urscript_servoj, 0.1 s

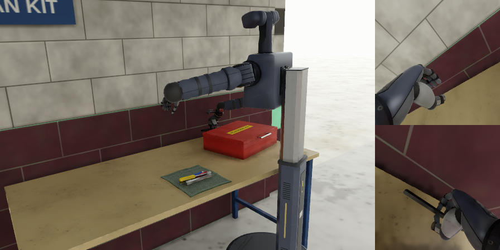R joints 32 41 -47 76 17 -57 63, 602 -365 68, 0 -1 -100, 89 -46 1, 3, tips 18 34 106, 18 58 108, 6 45 63, -10 43 56, -22 42 51. L joints 75 54 -90 118 21 -51 72, 582 142 323, 37 -12 -92, -88 27 -39, 30, tips 15 -24 124, 21 -70 125, 4 -70 126, -13 -69 122, -27 -72 109. Torso joints 871. Base. Camera -571 1520 697, 58 -77 -25, -81 -59 -4
servoj([0.5522, 0.7105, -0.8165, 1.3229, 0.3022, -1.0022, 1.1049]) # right
rq_move(247) # right
set_thumb([0.018, 0.034, 0.106]) # right
set_index([0.018, 0.058, 0.108]) # right
set_middle([0.006, 0.045, 0.063]) # right
set_ring([-0.010, 0.043, 0.056]) # right
set_little([-0.022, 0.042, 0.051]) # right
servoj([1.3149, 0.9350, -1.5636, 2.0625, 0.3699, -0.8928, 1.2539]) # left
rq_move(175) # left
set_thumb([0.015, -0.024, 0.124]) # left
set_index([0.021, -0.070, 0.125]) # left
set_middle([0.004, -0.070, 0.126]) # left
set_ring([-0.013, -0.069, 0.122]) # left
set_little([-0.027, -0.072, 0.109]) # left
set_torso([0.871])
set_base([0.000, 0.000, 0.0000])

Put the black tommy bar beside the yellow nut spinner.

servoj([0.5699, 0.7471, -0.8083, 1.3986, 0.3376, -1.0669, 1.0947]) # right
rq_move(255) # right
set_thumb([0.019, 0.041, 0.103]) # right
set_index([0.019, 0.052, 0.104]) # right
set_middle([0.006, 0.045, 0.062]) # right
set_little([-0.021, 0.041, 0.051]) # right
servoj([1.3147, 0.9362, -1.5635, 2.0639, 0.3692, -0.8929, 1.2543]) # left
rq_move(174) # left
set_base([0.000, 0.000, -0.0003])
